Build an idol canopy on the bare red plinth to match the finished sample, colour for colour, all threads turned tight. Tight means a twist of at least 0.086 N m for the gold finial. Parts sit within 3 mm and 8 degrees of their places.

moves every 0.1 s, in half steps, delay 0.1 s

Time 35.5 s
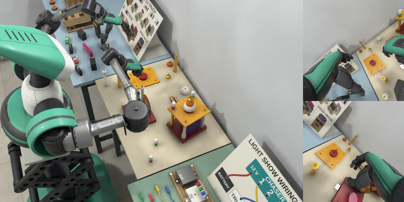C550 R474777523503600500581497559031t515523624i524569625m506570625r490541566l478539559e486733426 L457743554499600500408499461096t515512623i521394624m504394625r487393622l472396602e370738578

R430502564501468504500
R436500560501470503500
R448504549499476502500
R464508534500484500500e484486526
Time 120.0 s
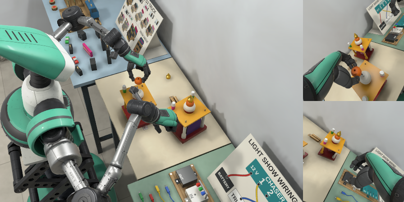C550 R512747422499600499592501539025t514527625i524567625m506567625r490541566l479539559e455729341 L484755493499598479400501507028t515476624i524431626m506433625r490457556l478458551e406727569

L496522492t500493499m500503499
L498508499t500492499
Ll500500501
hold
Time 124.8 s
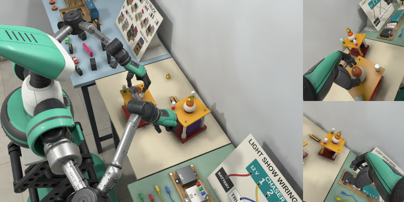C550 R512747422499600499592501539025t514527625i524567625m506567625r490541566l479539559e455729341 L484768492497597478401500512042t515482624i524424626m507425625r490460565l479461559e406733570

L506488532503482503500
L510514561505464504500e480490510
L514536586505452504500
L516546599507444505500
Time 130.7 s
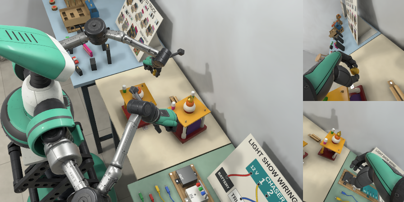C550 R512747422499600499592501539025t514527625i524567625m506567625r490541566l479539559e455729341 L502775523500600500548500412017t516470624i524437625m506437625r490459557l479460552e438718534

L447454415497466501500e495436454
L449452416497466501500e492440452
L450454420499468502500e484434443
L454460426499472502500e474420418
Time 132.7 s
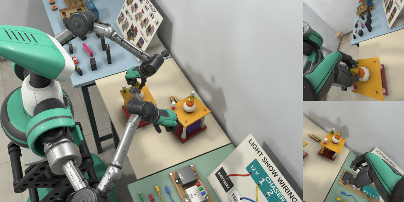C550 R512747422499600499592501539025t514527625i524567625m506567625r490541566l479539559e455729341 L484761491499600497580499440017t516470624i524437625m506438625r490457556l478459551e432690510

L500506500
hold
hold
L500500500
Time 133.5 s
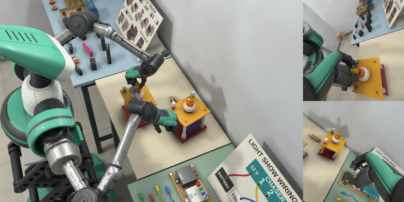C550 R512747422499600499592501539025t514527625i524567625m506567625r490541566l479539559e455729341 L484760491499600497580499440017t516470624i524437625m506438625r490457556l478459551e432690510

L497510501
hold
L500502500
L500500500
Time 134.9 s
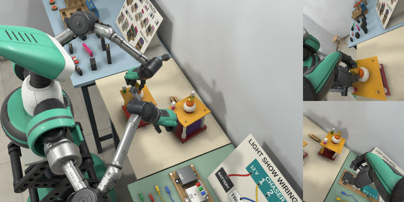C550 R512747422499600499592501539025t514527625i524567625m506567625r490541566l479539559e455729341 L483763491497600498568500427017t516471624i523437625m506438625r490457556l478458551e433691513

L501502498500604500500
L499502497500606500500t499482495
L499504497500606500500e468490565
L498504499500606500500
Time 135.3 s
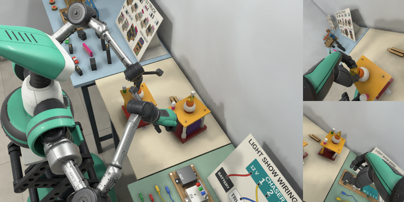C550 R512747422499600499592501539025t514527625i524567625m506567625r490541566l479539559e455729341 L484763491497600499497499400017t516470624i523437625m506438625r490457556l478458551e428689524

L498504499500606500500
L498504499500604500500e450506580
L498504499500604500500
L498504499500606500500e443528588
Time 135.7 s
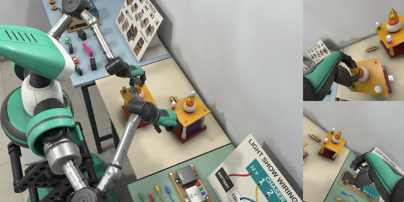C550 R512747422499600499592501539025t514527625i524567625m506567625r490541566l479539559e455729341 L484763491498600502426499432017t515470624i523437625m506438625r490457556l478458551e419690541

L496504501497606501500
L496504501497602501500
L497504501498600499500e456552563
L499504502498596499500
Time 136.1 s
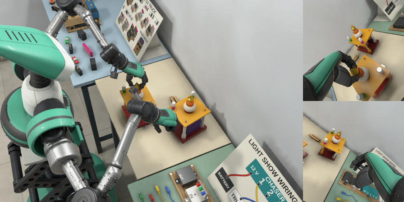C550 R512747422499600499592501539025t514527625i524567625m506567625r490541566l479539559e455729341 L483763491499600502400499505017t515470624i523437625m506438625r490457556l478458551e408698558

L499504502498590499500
L501504503497590501500e509580529
L501504503499592502500e527598518
L501506503499596502500
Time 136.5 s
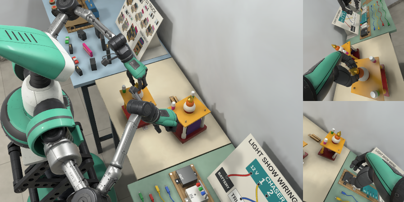C550 R512747422499600499592501539025t514527625i524567625m506567625r490541566l479539559e455729341 L483763491502600502427500568017t515470624i523437625m506438625r490457556l478458551e405711566

L499506502497602501500
L500506500497604501500e562536465
L500506500499606502500
L500506500501606503500
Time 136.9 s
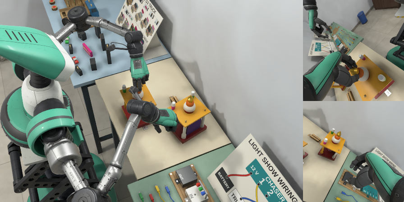C550 R512747422499600499592501539025t514527625i524567625m506567625r490541566l479539559e455729341 L483763492503600500492500600017t515470624i523437625m506438625r490457556l478458551e416724563

L500506500501606503500e572504428
L500504500499590504500e558492434
L500504500499548504500
L498504499501514503500
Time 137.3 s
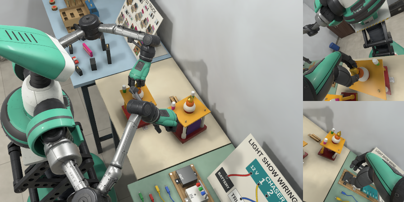C550 R512747422499600499592501539025t514527625i524567625m506567625r490541566l479539559e455729341 L483763491502600497562501578017t515470624i523437625m506438625r490457556l478458551e430726550

L497504501
Lt499482494i499509498
hold
hold
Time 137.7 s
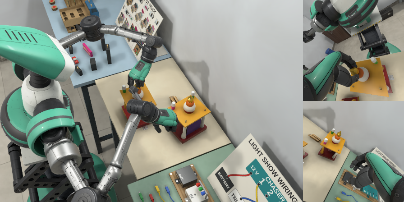C550 R512747422499600499592501539025t514527625i524567625m506567625r490541566l479539559e455729341 L483763492502600497567501574017t515470624i523437625m506438625r490457556l478458551e431725548

hold
Lt500491498i500504499m500504499
L500504500500498500500t501500500i500499500m500501500
L500504500500496500500t500501500m500499500
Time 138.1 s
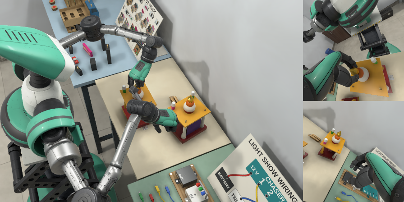C550 R512747422499600499592501539025t514527625i524567625m506567625r490541566l479539559e455729341 L483763492501600497567501574018t514471624i523438625m506438625r490457556l478458551e431725548

L498502499501492503500t500501500i499498500m500498500
L498500499501482503500t500502500i500498500m500498500
L500498500500466500500t500502500i500497500m500497500e481492523
L499496502500436500500t500504500i500496500m500496500
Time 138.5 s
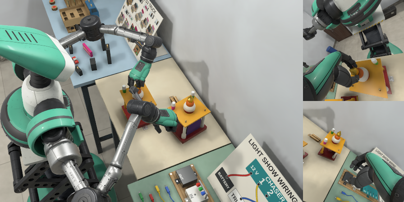C550 R512747422499600499592501539025t514527625i524567625m506567625r490541566l479539559e455729341 L483763491501600498562501579022t514473624i523435626m506435625r490457556l478458551e430726550

L497494501499406502500t500502500
L498496499499390502500t501501500i500498500r500500503l500500503e426482565
L498496499499388502500m500499500r500501504l501502505
L498496499497392501500r500502507l501503506
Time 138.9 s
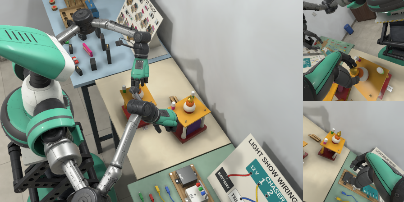C550 R512747422499600499592501539025t514527625i524567625m506567625r490541566l479539559e455729341 L483763492501600500503500600029t514476624i523431626m506432626r490457556l478458551e419723561

L501494498497396501500l500502503e442452526
L501496498498402499500r500500503l500500502
L499498497500408500500r500500502l500500502
L498500499500408500500r500500502e486442485
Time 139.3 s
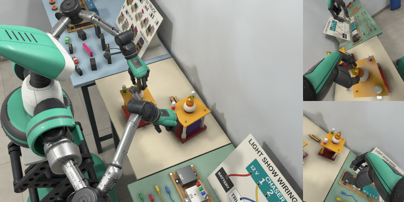C550 R512747422499600499592501539025t514527625i524567625m506567625r490541566l479539559e455729341 L483762491499600500432500573029t515476624i523431626m506431626r490459563l478460557e406713567

L500498500501408498500r500501503
L502498501501406498500r500501501l501500501
L501498498500400500500r500501501e535440444
L501498498502392501500
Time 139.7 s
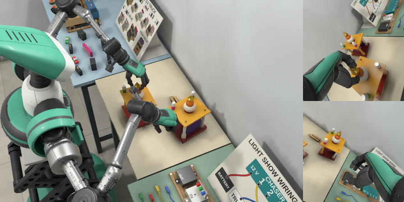C550 R512747422499600499592501539025t514527625i524567625m506567625r490541566l479539559e455729341 L483762491499600499401499513029t515476624i523431626m506431626r490460566l478461559e406702562

L500498500504388499500e560448411
L502500501503386499500
L502500501502386501500e562478405
L501498498501388503500
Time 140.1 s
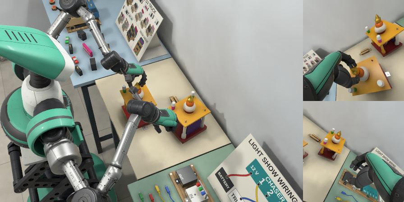C550 R512747422499600499592501539025t514527625i524567625m506567625r490541566l479539559e455729341 L483762491500600498424499435029t515476624i523431626m506431626r490460566l479461559e418692545

L499498497502388501500e551502416
L498500499502388501500
L498500499501388503500e536506424
L500500500501390503500
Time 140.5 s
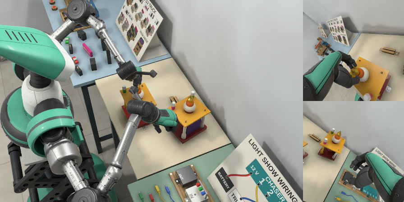C550 R512747422499600499592501539025t514527625i524567625m506567625r490541566l479539559e455729341 L483762491501600498498498400029t515476624i523431626m506431626r490460566l479461559e429692528

L501496498501404503500e531536473
L496502499501422504500e513508462
L497502501499432502500e486458421
L500496500501452498500e481456423
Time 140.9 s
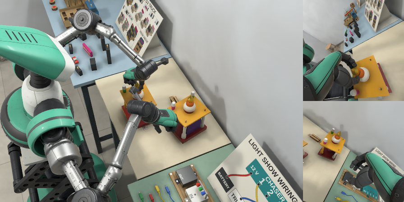C550 R512747422499600499592501539025t514527625i524567625m506567625r490541566l479539559e455729341 L483763491499600500565500424029t515476624i523431626m506431626r490460566l479461559e434695518

L501494498499478497500
hold
hold
hold
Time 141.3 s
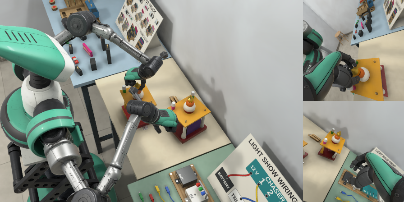C550 R512747422499600499592501539025t514527625i524567625m506567625r490541566l479539559e455729341 L483762491500600499580500441029t515476624i523431626m506431626r490460566l479461559e431689508

hold
hold
L498498499
hold
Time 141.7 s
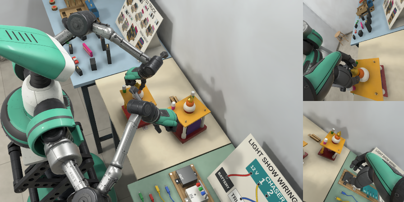C550 R512747422499600499592501539025t514527625i524567625m506567625r490541566l479539559e455729341 L483762491500600499580500440029t515476624i523431626m506431626r490460566l479461559e431689509

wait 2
Lt500499500i501501500m500501500
L500500500502502501500t500495500i501505500m500505500
L501500498502504501500
L501500498500506500500t500495500i500506500m500506500
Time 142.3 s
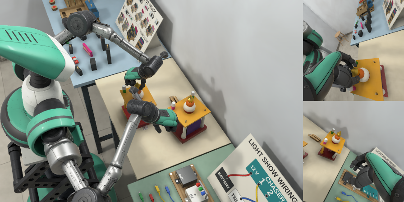C550 R512747422499600499592501539025t514527625i524567625m506567625r490541566l479539559e455729341 L483762491500600500580500440027t515475624i524432626m506432626r490460566l479461559e431689508

L498500499500510500500t500501500i500506500m500506500e500502511
L497500501500520500500t500499500i499502500m500501500e501504520
L499502502500532500500t501492498i499504498m500503498r500500499e499504527
L500504500500560500500t501483495i499505497m500504497r500500497l500500497e501510545
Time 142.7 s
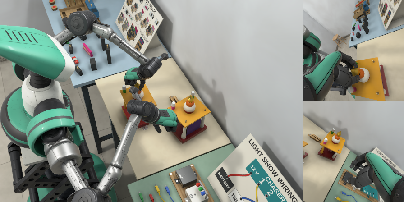C550 R512747422499600499592501539025t514527625i524567625m506567625r490541566l479539559e455729341 L483762491499600500574500433021t515474625i524438626m506438626r490460566l479461559e431690510

L500504500500588500500t501479493i499508497m500507496e497508556
L500502500500600500500t501481494m500507497r500500497
L500500500500602500500i498509498r500500497l501499498
L498500499500602500500t501483495r500500497l501499498e468488559
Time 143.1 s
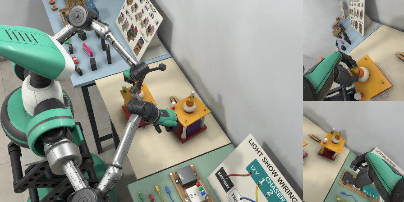C550 R512747422499600499592501539025t514527625i524567625m506567625r490541566l479539559e455729341 L483763491500600499524500403017t516470624i524437625m506438625r490460563l479460556e430690521

L498500499500600500500r500500497l501499498
L500500500500600500500r500500497l500500498
L500500500500602500500e453502577
L499500502500602500500t500483495i499510497r500499497l500500498
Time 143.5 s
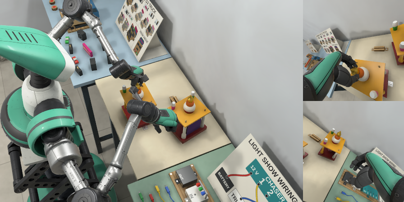C550 R512747422499600499592501539025t514527625i524567625m506567625r490541566l479539559e455730341 L483762491499600500449499414017t516470624i524437626m506438625r490460560l479459554e422688535

L497502501500600500500e446524585
L499502502497600501500
L499502502499600502500i498509497r499499499l500499499e449544577
L499502502499598502500
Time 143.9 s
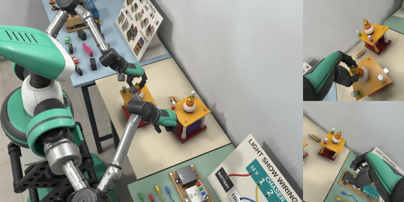C550 R512747422499600499592501539025t514527625i524567625m506567625r490541566l479539559e455730341 L483762491499600500403499474017t515470624i524437625m506437625r491459557l479459552e411693553

L500502500497594501500
L501502503497590501500r500498499
L501502503497588501500
L502502501497590501500e521588525
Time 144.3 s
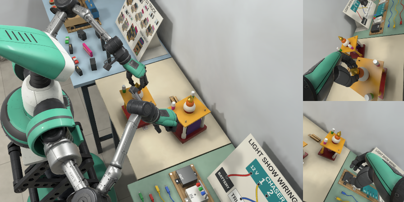C550 R512747422499600499592501539025t514527625i524567625m506567625r490541566l479539559e455729341 L483762491499600501410499545017t515470624i524437625m506438625r490458556l478458551e404705564

L502502501499596502500
L501502503499600502500
L500502500499602502500
L500502500499604504500
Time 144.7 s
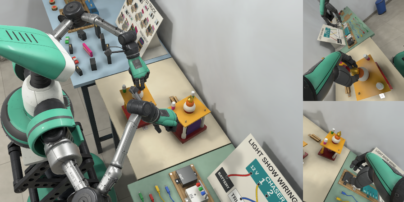C550 R512747422499600499592501539025t514527625i524567625m506567625r490541566l479539559e455730341 L483763492500600501461499592017t515470624i524437625m506438625r490457556l478458551e411720566

L501502498499604504500e574520442
L499502497499602502500
L498502499501602503500e567494426
L498502499501580503500
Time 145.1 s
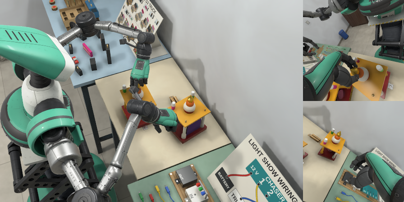C550 R512747422499600499592501539025t514527625i524567625m506567625r490541566l479539559e455729341 L483763491500600499537500593017t515470624i524437625m506437625r490457556l478458551e426726555

L501502498501540503500
hold
hold
hold
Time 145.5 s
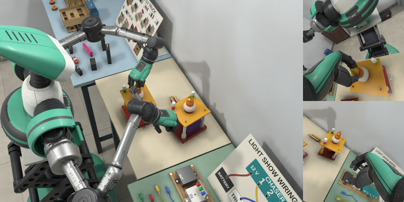C550 R512747422499600499592501539025t514527625i524567625m506567625r490541566l479539559e455729341 L483763491500600499568501573017t515470624i524437625m506438625r490457556l478458551e432725547

L498500499502498501500t502484495i499508498
Lt501493498i499504499m500503499
L498500499502496501500t500501500i500499500m500499500
L498498499502492501500
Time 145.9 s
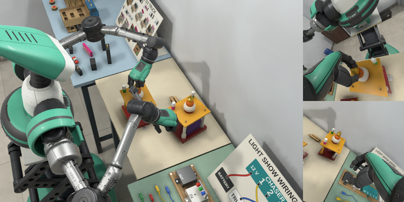C550 R512747422499600499592501539025t514527625i524567625m506567625r490541566l479539559e455729341 L483763491500600499567501574018t515470624i524437625m506437625r490457556l478458551e432725547

L500498500500482500500t500501500i500498500m500498500
L500498500500466500500t500501500i500498500m500498500e480494525
L499498502500434500500t500503500i500496500m500496500
L499496502500404500500t500504500e436490566
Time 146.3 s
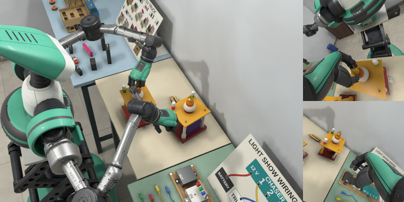C550 R512747422499600499592501539025t514527625i524567625m506567625r490541566l479539559e455729341 L483763491499600500556500583022t514473624i524435625m506435625r490457556l478458551e430725550

L497496501498390499500t500503500
L497498501499388497500t500501500i500498500r500501502l500501503e422474559
L498498499499392497500t501500500m500499500r500502506
L500496500498396499500r500501505l501502506e441454528
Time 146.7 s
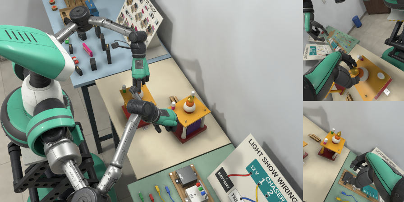C550 R512747422499600499592501539025t514527625i524567625m506567625r490541566l479539559e455729341 L483763492499600501482499598029t514476624i524432625m506432625r490457556l478459552e415721563

L500498500498402499500r500501503l501501504
L498498499501408498500r500502503l500500503
L499498497501410498500r500502503l500500502e484438486
L501498498501408498500r500501503
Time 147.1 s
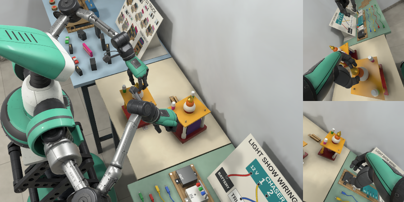C550 R512747422499600499592501539025t514527625i524567625m506567625r490541566l479539559e455729341 L483762492498600500420499560030t515476624i524431625m506431625r490459562l479460557e405711566

L500498500501406498500
L500500500503400499500r500499502l500500501e537446445
L503500499503392499500
L503498499503388499500e559450413
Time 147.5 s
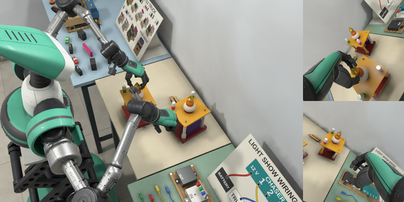C550 R512747422499600499592501539025t514527625i524567625m506567625r490541566l479539559e455729341 L483762491499600498400499493030t515476624i524431625m506431625r490460565l479460559e408699559

L501498498502388501500
L500498500502388501500e560474405
L500498500502388501500l501501500
L498498499504386501500
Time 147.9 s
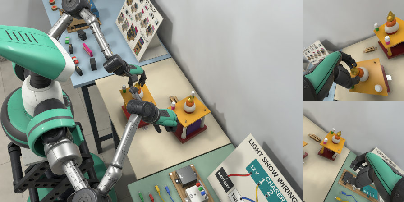C550 R512747422499600499592501539025t514527625i524567625m506567625r490541566l479539559e455729341 L483762491500600498439498421030t515476624i524431625m506431625r490460566l478460559e421691540

L498502499503388503500e548516424
L501500498501388503500e533506425
L501498498500390500500
L499496497500404500500
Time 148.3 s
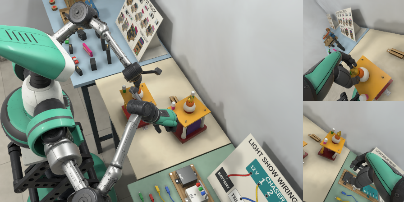C550 R512747422499600499592501539025t514527625i524567625m506567625r490541566l479539559e455730341 L483763491500600499519499402030t515476624i524431625m506431625r490460566l479461559e430692524

L496502499501422503500e510502459
L497502501501432503500e487460417
L500496500500452500500e481458423
L501494498499480497500
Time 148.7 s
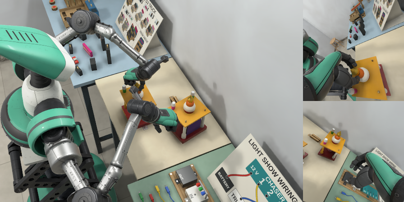C550 R512747423499600499592501539025t514527625i524567625m506567625r490541566l479539559e455729341 L483763491499600501574501433030t515476624i524431625m506431625r490460566l479461559e432691512

L500500500
hold
hold
hold
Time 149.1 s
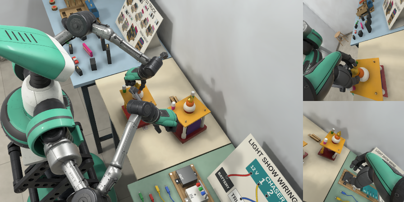C550 R512747422499600499592501539025t514527625i524567625m506567625r490541566l479539559e455729341 L483762491500600500580500440030t515476624i524431625m506431625r490460566l479461559e431689508

Lt500496500i500504500m500503500
L498498499500504500500t500495500i500505500m500504500
L500500500499506502500i500505500m500504500e501504509
L500500500499510502500t500496500i500506500m500505500e503506514
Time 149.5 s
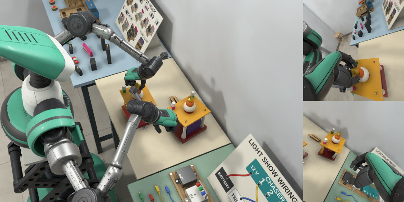C550 R512747422499600499592501539025t514527625i524567625m506567625r490541566l479539559e455729341 L483762491500600500579500439024t515473624i524434626m506433625r490460566l479461559e431689508

L500500500500520500500t500501500i500506500m500504500e500504517
L498502499500532500500i499500500m500505500e500504523
L498504499500560500500t500493498i499503499m500501499e500510547
L500502500500588500500t501484496i499505498m500503498r500500497l500500498e495510562
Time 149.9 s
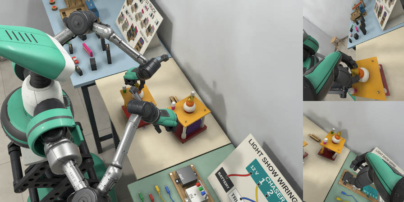C550 R512747422499600499592501539025t514527625i524567625m506567625r490541566l479539559e455729341 L483762491499600500569500428020t515474625i524438626m506438625r490460566l479461559e432690512

L500502500498600499500t501479494i499509497m500505497
L500500500498600499500i498510497l501500497
L500500500500600500500i498511497m499507498r500500497l501499497
L500500500501602498500
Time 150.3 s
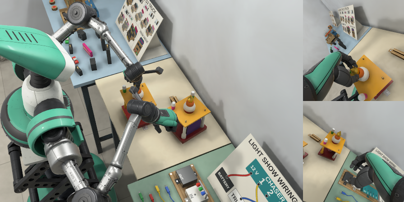C550 R512747422499600499592501539025t514527625i524567625m506567625r490541566l479539559e455729341 L483763491499600499505499400017t515470624i524437626m507438624r490460563l479461557e428689524

L500500500501602498500r500500497l500500498
L498500499500600500500m500507497r500500497l500500498
L497500501500600500500e449512582
L499500502500602500500r500499497l500499498
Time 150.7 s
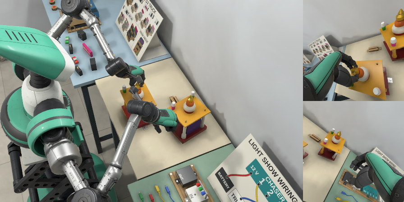C550 R512747422499600499592501539025t514527625i524567625m506567625r490541566l479539559e455729341 L483763491499600499433499425017t515470624i524437626m506438625r491460560l479461554e419688539

L500500500499602502500e447536583
L499502502497600501500
L499502502498596499500r499499499l500499499e457552565
L499502502498592499500
